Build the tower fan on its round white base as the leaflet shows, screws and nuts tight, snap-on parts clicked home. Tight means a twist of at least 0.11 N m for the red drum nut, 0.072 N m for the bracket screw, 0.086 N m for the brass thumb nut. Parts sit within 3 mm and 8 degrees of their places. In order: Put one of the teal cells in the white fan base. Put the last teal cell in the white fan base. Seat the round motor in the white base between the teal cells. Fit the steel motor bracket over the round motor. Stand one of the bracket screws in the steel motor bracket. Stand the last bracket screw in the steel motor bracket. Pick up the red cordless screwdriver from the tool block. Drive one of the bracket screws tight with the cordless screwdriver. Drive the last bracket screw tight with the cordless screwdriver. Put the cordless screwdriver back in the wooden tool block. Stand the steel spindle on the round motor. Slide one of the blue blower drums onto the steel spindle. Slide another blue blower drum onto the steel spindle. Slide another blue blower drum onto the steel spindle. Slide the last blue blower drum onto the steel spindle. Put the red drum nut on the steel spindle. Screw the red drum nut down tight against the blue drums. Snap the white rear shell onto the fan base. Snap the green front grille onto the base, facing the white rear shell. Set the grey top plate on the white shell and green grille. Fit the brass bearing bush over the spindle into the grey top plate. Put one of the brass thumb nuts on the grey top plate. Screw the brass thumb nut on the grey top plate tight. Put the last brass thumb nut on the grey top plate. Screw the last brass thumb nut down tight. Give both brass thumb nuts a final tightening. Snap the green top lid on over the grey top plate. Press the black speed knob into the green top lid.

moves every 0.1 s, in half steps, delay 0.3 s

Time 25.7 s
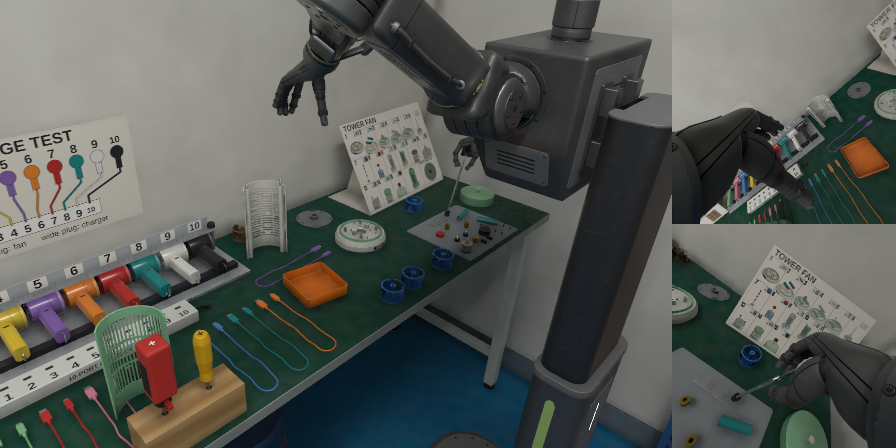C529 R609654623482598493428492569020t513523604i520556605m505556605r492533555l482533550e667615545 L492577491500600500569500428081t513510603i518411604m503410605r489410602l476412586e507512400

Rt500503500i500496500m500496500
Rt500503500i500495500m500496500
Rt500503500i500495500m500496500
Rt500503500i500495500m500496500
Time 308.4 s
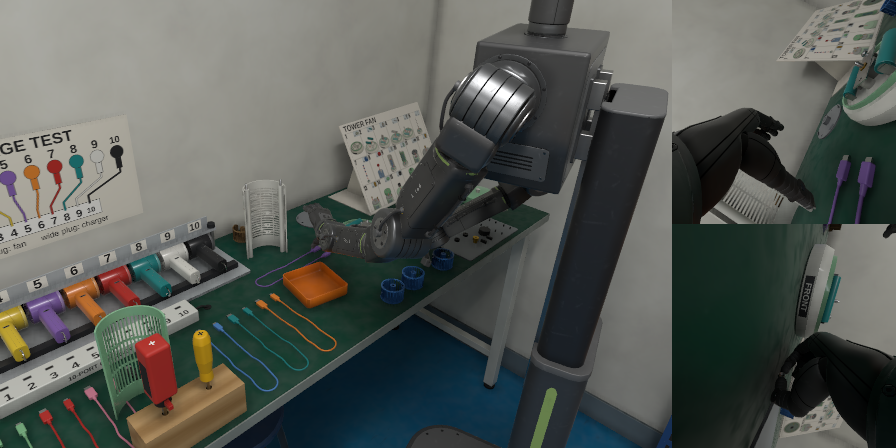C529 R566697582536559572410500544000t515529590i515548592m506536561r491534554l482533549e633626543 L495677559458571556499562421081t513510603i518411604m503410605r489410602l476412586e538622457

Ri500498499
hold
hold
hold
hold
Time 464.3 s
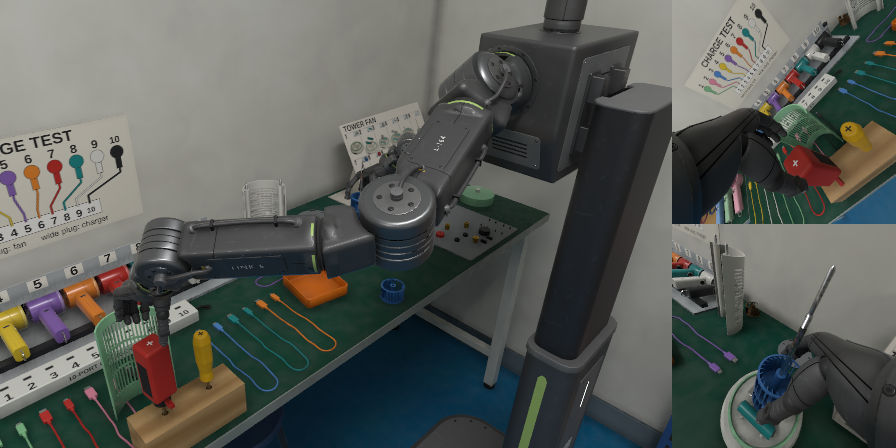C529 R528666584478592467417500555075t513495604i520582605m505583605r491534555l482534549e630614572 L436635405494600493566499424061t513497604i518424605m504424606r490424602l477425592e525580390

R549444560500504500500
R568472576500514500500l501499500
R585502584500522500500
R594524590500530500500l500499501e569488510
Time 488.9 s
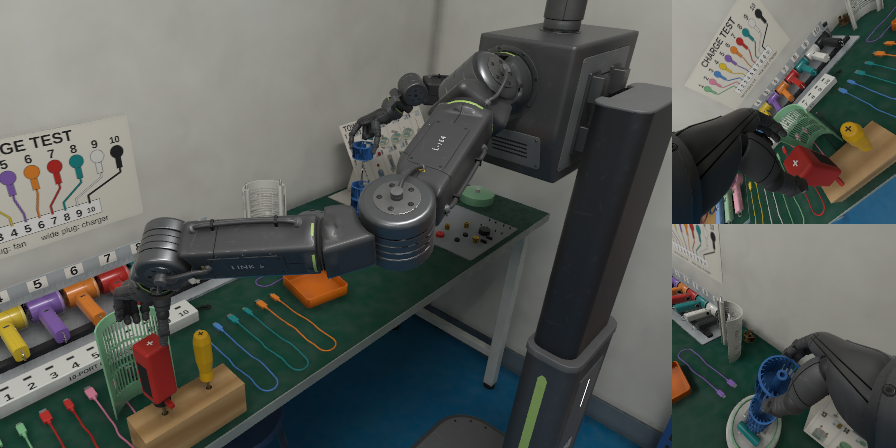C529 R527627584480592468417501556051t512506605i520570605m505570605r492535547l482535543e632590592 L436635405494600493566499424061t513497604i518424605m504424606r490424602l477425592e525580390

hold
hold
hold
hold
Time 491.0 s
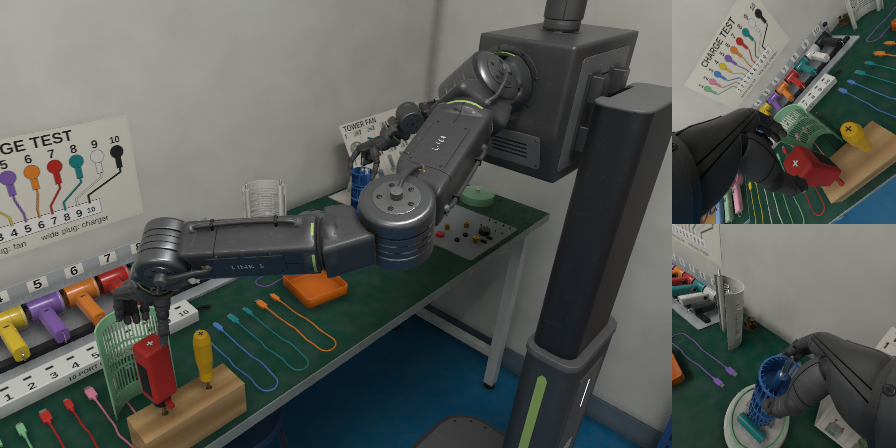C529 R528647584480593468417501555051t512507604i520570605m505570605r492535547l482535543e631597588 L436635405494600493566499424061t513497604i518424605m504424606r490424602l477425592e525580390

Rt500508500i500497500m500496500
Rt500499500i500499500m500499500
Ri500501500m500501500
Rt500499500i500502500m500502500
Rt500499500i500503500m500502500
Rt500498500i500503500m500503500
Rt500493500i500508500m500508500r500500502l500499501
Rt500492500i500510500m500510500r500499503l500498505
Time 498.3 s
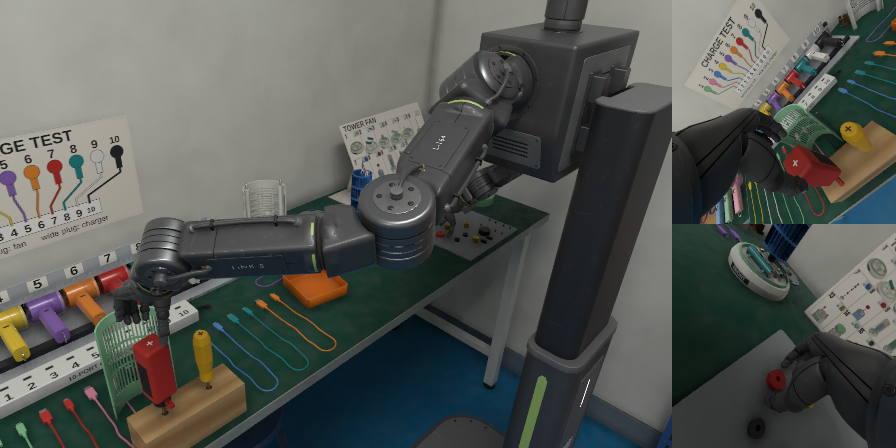C529 R589694587500600500417500556026t513513605i513565605m505537562r492534555l482532550e668604575 L436635405494600493566499424061t513497604i518424605m504424606r490424602l477425592e525580390

Rt500505500i500495500
Rt500505500i500495500
Rt500505500i500495500
Rt500505500i500495500
Rt500505500i500495500
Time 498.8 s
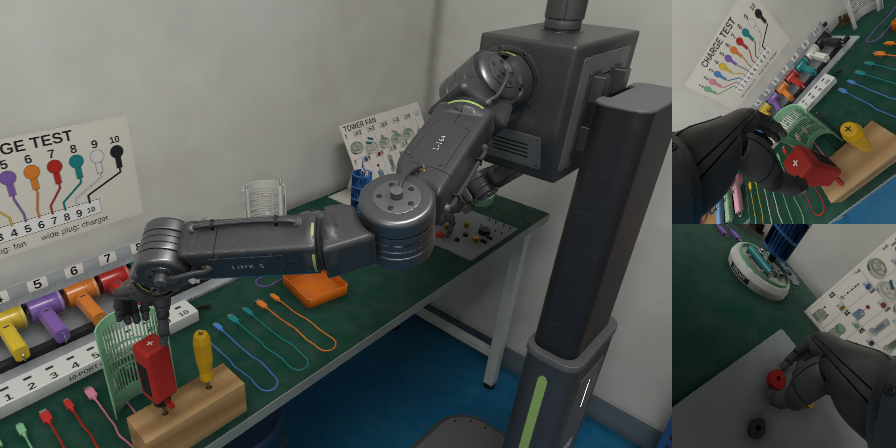C529 R589694587500600501417500556019t513517605i513561605m505537562r492534555l482532550e668604575 L436635405494600493566499424061t513497604i518424605m504424606r490424602l477425592e525580390

Rt500505500i500495500
Rt500503499i500496499
Rt500507498i501492498m500500499r500500499l500501499
Rt501512496i502488496m500500497r500500497l501500498
Rl501500498
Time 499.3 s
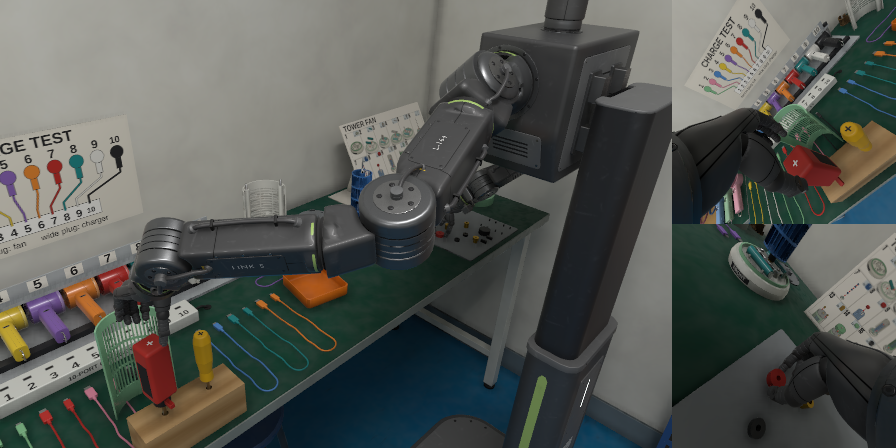C529 R589694587500600501417500556012t513522605i513556606m505537562r492534555l482532550e668604575 L436635405494600493566499424061t513497604i518424605m504424606r490424602l477425592e525580390

Rt501513496i502488496m500500497l501500498
Rt501513497m500500497r500500498l500500498
Rr500500498l500500498
Rm500500497r500500498l500500498
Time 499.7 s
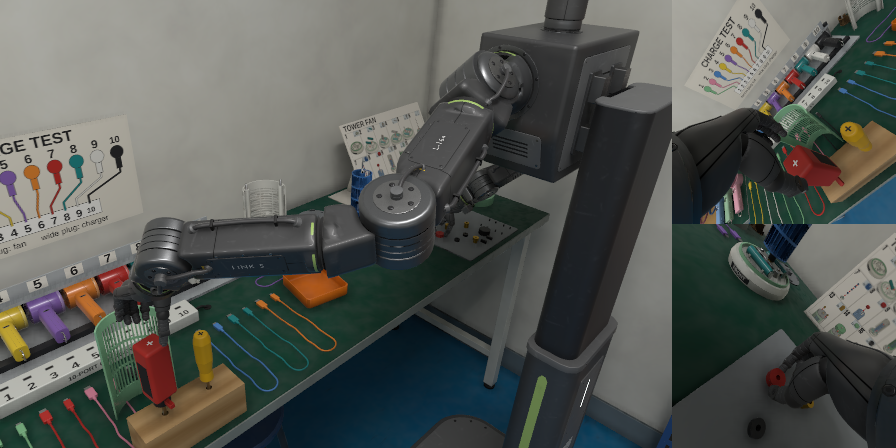C529 R589694587500600501417500556011t513523604i513555605m505537559r492534553l483533548e668604575 L436635405494600493566499424061t513497604i518424605m504424606r490424602l477425592e525580390

hold
Ri501488497m500500498r500500498l500501498
Rm500500498
R502490500
R502472500t501512497m500501498r500501499l500501499
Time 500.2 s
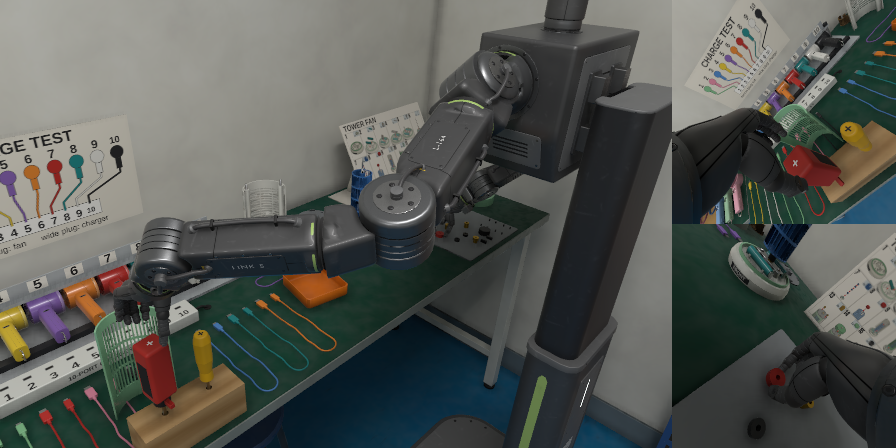C529 R589694587500600501417500556010t513523604i514555605m505537555r492533550l482533545e668604575 L436635405494600493566499424061t513497604i518424605m504424606r490424602l477425592e525580390

R498448500e512470522
R488424499e513460530
R468406498
R442400495r500501499
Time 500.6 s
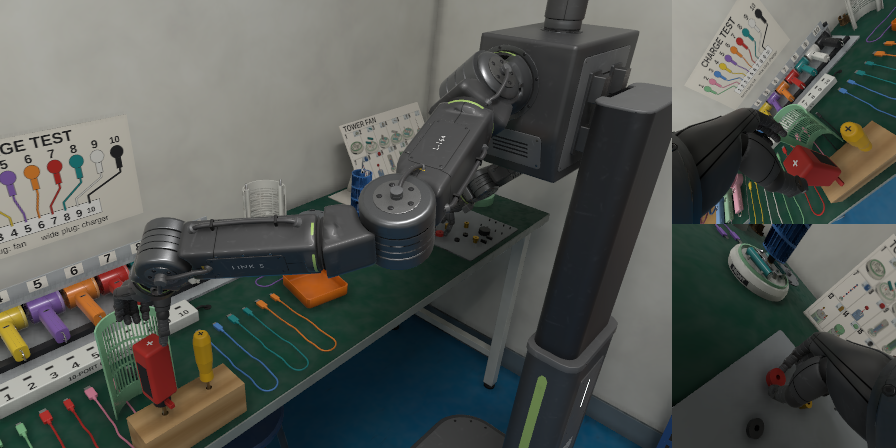C529 R589692587500600501417500556010t513523604i513555606m505537553r492534549l482534544e669603575 L436635405494600493566499424061t513497604i518424605m504424606r490424602l477425592e525580390

R418398494
R404398495
R400398494
R398398494r499501499
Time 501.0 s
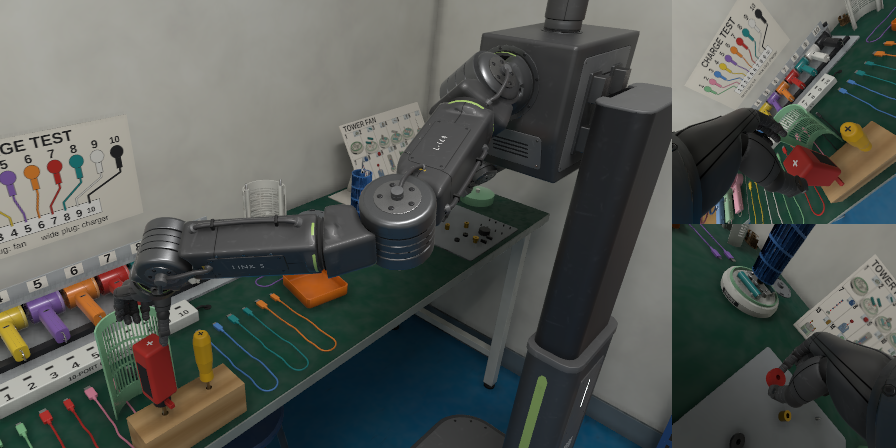C529 R584679587500600501417499556011t513523604i513555606m505538552r492535548l482535543e670598580 L436635405494600493566499424061t513497604i518424605m504424606r490424602l477425592e525580390

R398398494e418500527
R400398492e410496526
R400398492
R400398492
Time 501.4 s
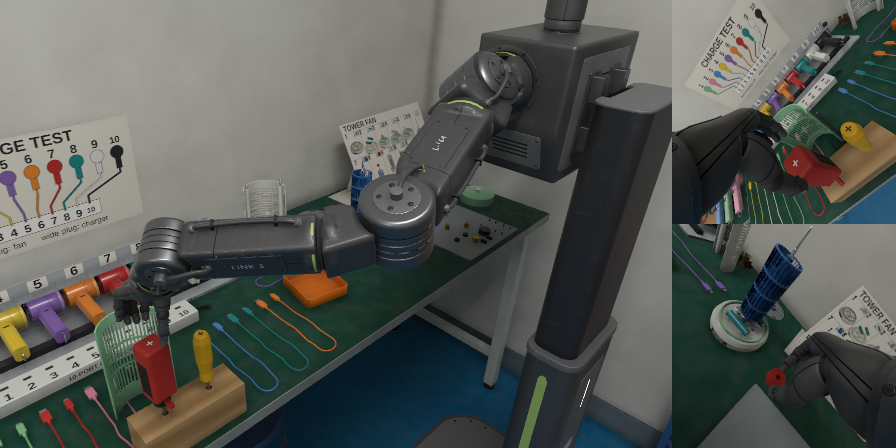C529 R568662586500600501417500556011t513523604i513555606m505538552r492535547l482535543e660598584 L436635405494600493566499424061t513497604i518424605m504424606r490424602l477425592e525580390

R398398494
R398396494e392478513
R402402493502500502500e391458517
R408410493e397438522
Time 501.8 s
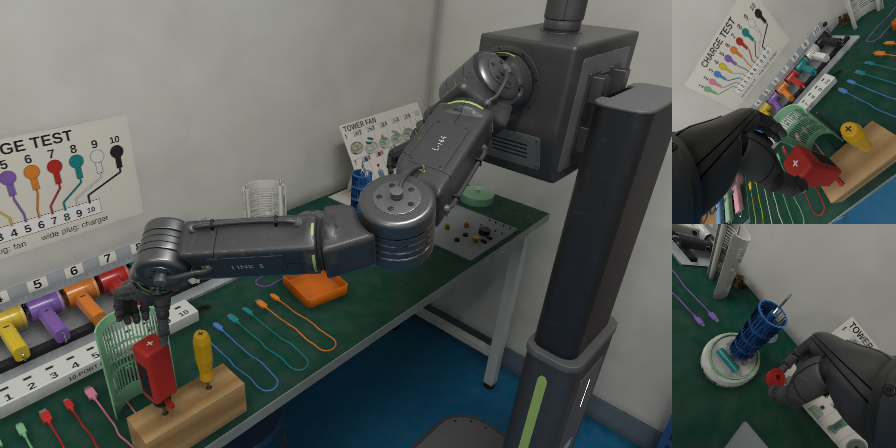C529 R551646585500600501417500556011t513523604i513555606m505538552r491536547l482535543e645597588 L436635405494600493566499424061t513497604i518424605m504424606r490424602l477425592e525580390

R426440495e418442516
R452482498
R476510499
R492516499
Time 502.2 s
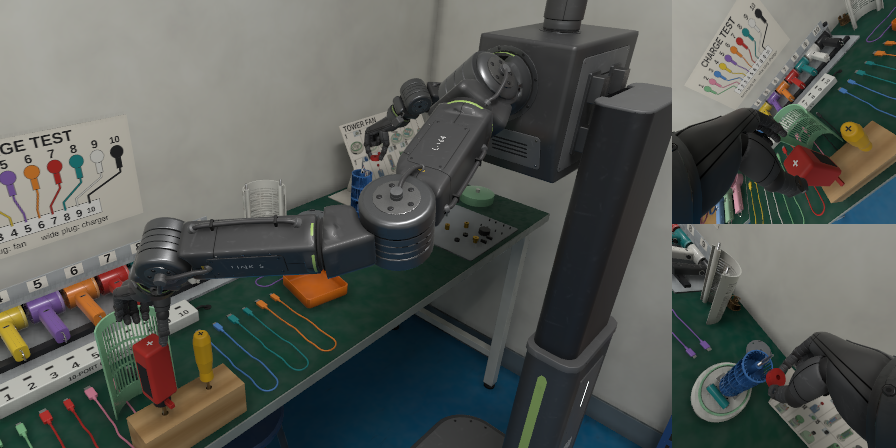C529 R535631584500600501417499556011t513523604i513555606m505538552r491536547l482535543e628592591 L436635405494600493566499424061t513497604i518424605m504424606r490424602l477425592e525580390

hold
hold
hold
hold
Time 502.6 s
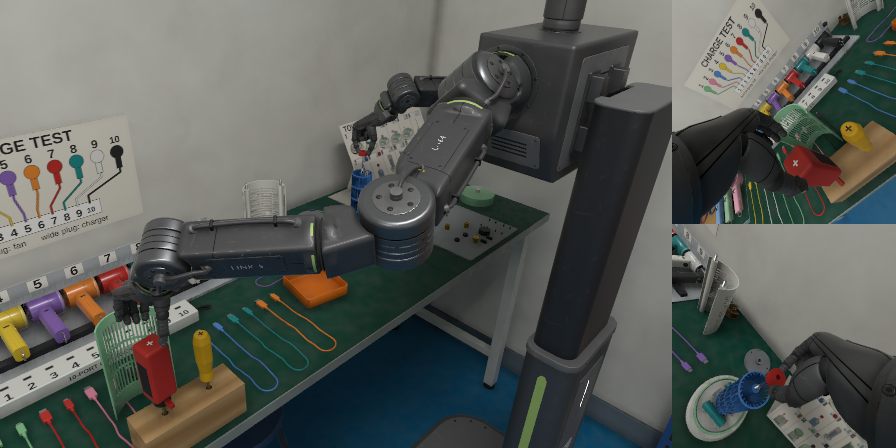C529 R528629584500600501417499556011t513523604i513555606m505538552r491536547l482535543e622588591 L436635405494600493566499424061t513497604i518424605m504424606r490424602l477425592e525580390

R504502500
R506506501
R506510501
R506512501498500502500
R504512500
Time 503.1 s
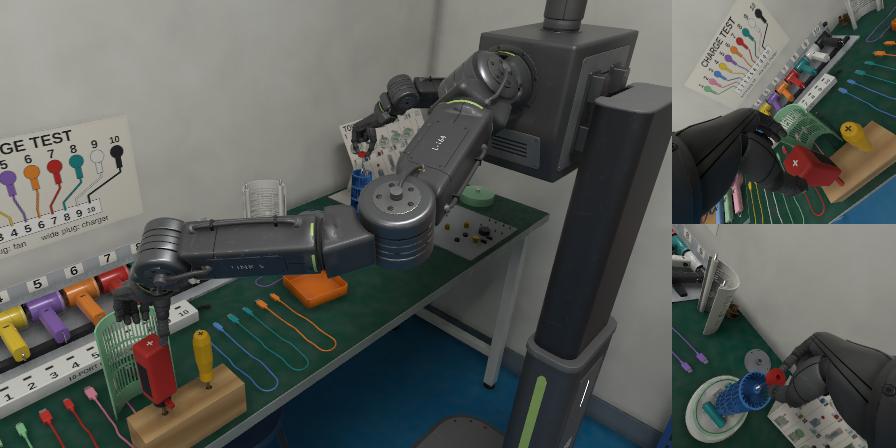C529 R528630584499600501417499556011t513523604i513555606m505538552r491536547l482535543e621588591 L436635405494600493566499424061t513497604i518424605m504424606r490424602l477425592e525580390

R504512500
R504512500
R504512500
R502514500
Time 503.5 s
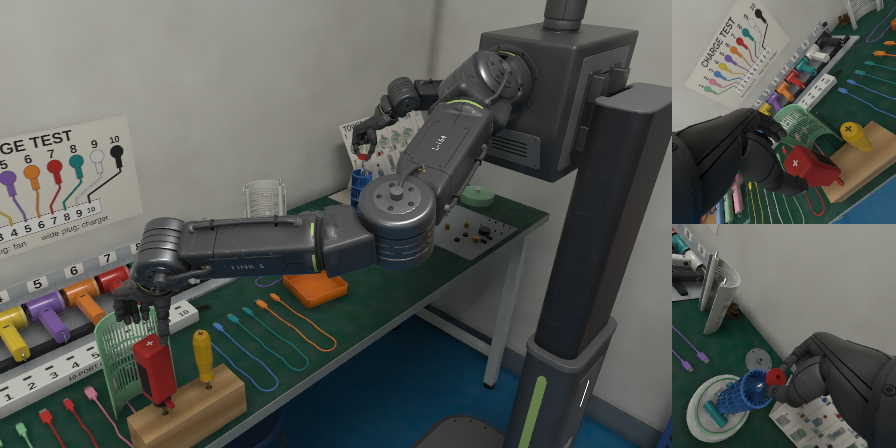C529 R528632584499600501417499556011t513523604i513555606m505538552r491536547l482535543e622589591 L436635405494600493566499424061t513497604i518424606m504424606r490424602l477425592e525580390

R502514500
R502514498
R504514498
R504514498
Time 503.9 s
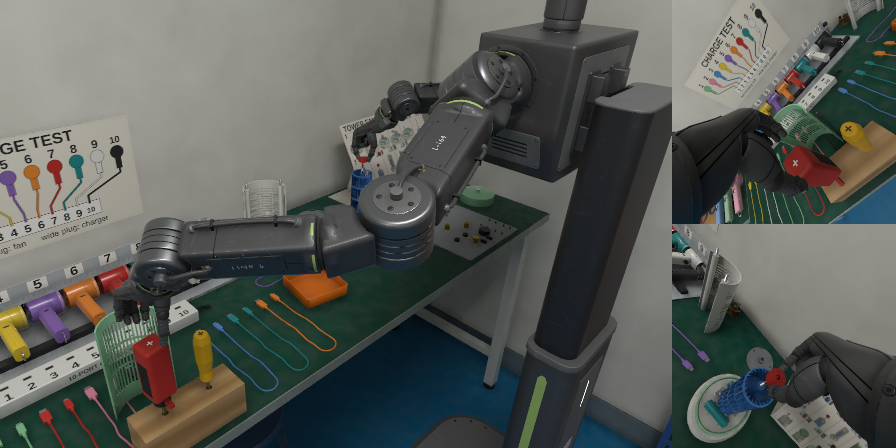C529 R528634584499600500417499556011t513523604i513555606m505538552r491536547l482535543e622590590 L436635405494600493566499424061t513497604i518424605m504424606r490424602l477425592e525580390

R504514500
R502512500
R502512500
R502512500
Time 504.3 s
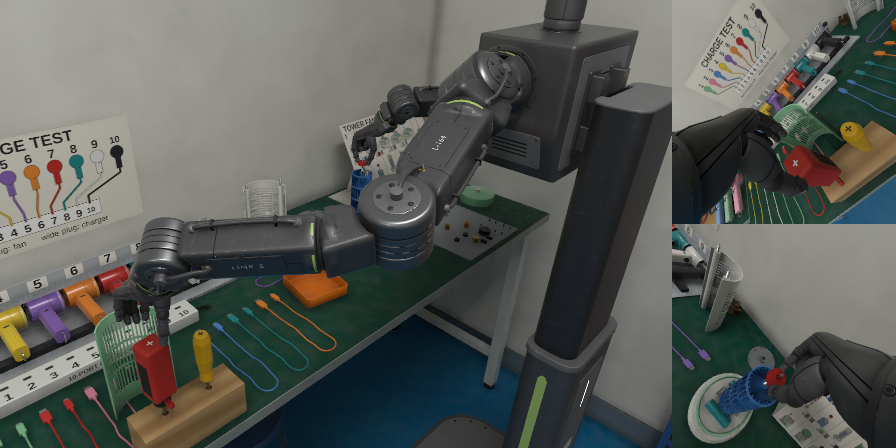C529 R528636584499600500417499556011t513523604i513555606m505538552r491536547l482535543e623591590 L436635405494600493566499424061t513497604i518424605m504424606r490424602l477425592e525580390

R504514500
R504514500
R504514500
R504512498
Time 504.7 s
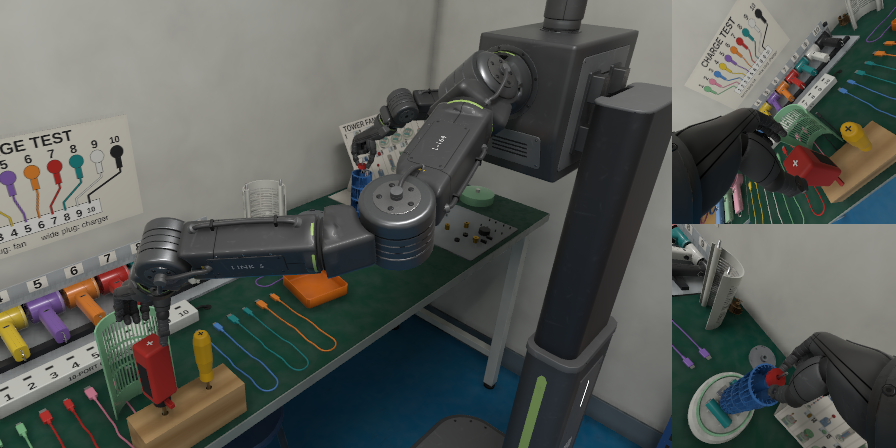C529 R528639584499600500417499556011t513523604i513555606m505538552r491536547l482535543e623592589 L436635405494600493566499424061t513497604i518424605m504424606r490424602l477425592e525580390

hold
hold
R502500500
hold
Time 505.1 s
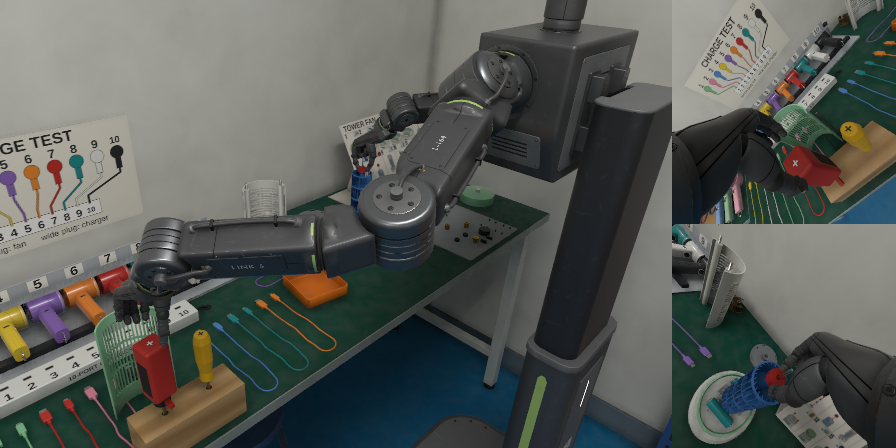C529 R528641584499600500417499556011t513523604i513555606m505538552r491536547l482535543e623593589 L436635405494600493566499424061t513497604i518424605m504424606r490424602l477425592e525580390

hold
Ri502488497
Rt500503499i500497499m500500501r500500501l500500501
Rt500495500i500505500m500500502r500499502
Rt498496500i502504500l500499502
Rt492498500i507502500m500500502r500500502
Rt488503500i512497500m500500502l501500502
Rt487506500i512494500
